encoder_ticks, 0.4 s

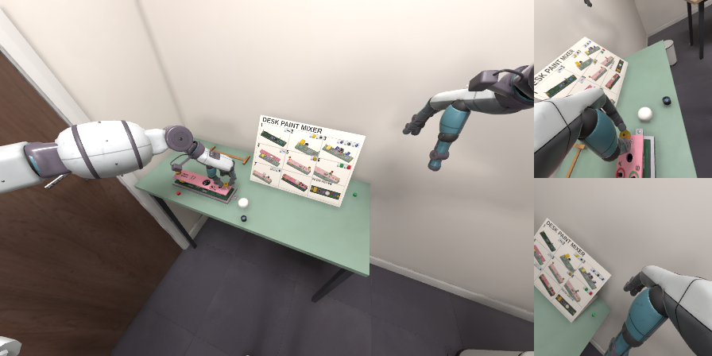R joints 78 67 -35 128 -116 92 -132, 616 -319 369, 0 0 -100, 100 0 0, 119, tips 21 -14 152, 30 130 154, 6 130 155. L joints 94 66 -88 106 101 -46 -42, 642 258 87, 2 1 -100, -31 95 0, 6, tips 21 -40 153, 24 -77 154, 9 -56 79. Torso joints 483. Base. Head 9 48. Camera 193 12 645, 66 11 -74, 16 -99 0
2937,2811,1654,3501,728,3099,542,119,21,-14,152,30,130,154,6,130,155,3112,2795,1045,3256,3195,1524,1572,6,21,-40,153,24,-77,154,9,-56,79,483,0,0,2048,2151,2590

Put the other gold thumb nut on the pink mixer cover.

2937,2811,1654,3501,728,3099,542,119,21,-14,152,30,130,154,6,130,155,3104,2793,1044,3252,3194,1530,1567,0,23,-53,149,26,-65,151,9,-56,79,483,0,0,2048,2150,2591
